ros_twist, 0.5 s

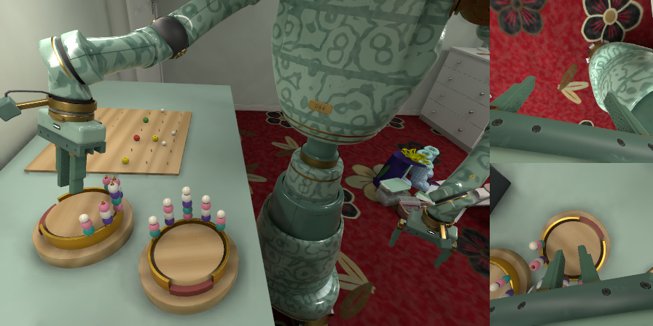R 627 -283 945, 30 1 -95, 3 -100 0, 23. L 88 354 655, -1 1 -100, 0 -100 -1, 110. Base. Camera 803 160 1282, -72 -39 -57, -53 85 8

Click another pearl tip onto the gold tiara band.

right_twist: {linear: {x: -0.089, y: -0.211, z: -0.026}, angular: {x: 0.01, y: 0.13, z: -0.38}}
right_gripper: {position: 0.023}
left_twist: {linear: {x: 0.000, y: 0.000, z: 0.000}, angular: {x: 0.00, y: 0.00, z: 0.00}}
left_gripper: {position: 0.110}
cmd_vel: {linear: {x: 0.000, y: 0.000}, angular: {z: 0.000}}
